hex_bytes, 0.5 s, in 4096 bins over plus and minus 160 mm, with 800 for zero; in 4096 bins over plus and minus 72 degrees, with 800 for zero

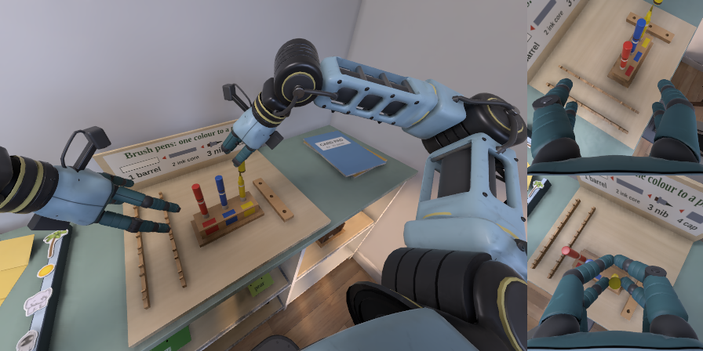R -64 244 351, -51 82 28, 48 0 88, 0, tips 19 -8 130, 19 5 130, -19 15 131, -19 -15 131. L -221 260 213, 27 82 50, 88 0 -48, 112, tips 18 65 131, 19 -65 131, -19 -65 131, -19 65 131. Base. Camera 469, 0 67 75, 100 0 0

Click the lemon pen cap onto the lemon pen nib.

74B7FE935800800800FFF8008008008008047F4800800800800800800800800800800800800000800800800800800800800800800800800800800800800
